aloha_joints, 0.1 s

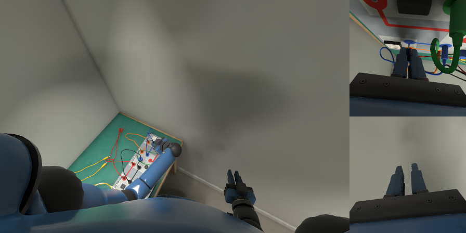R joints 0 -62 144 -1 -21 1, 283 -216 274, 87 0 -49, 0 100 0, 18. L joints -29 -2 84 -48 -85 96, 451 200 71, 35 65 -68, -88 47 0, 10. Torso joints 824. Base. Camera 101 11 919, 57 9 -82, 16 -99 0
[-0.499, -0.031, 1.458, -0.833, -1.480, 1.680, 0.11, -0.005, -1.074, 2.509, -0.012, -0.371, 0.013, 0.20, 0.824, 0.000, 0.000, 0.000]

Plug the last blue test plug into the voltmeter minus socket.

[-0.496, -0.030, 1.443, -0.833, -1.467, 1.688, 0.00, -0.011, -1.073, 2.509, -0.025, -0.373, 0.028, 0.20, 0.824, 0.000, 0.000, 0.000]
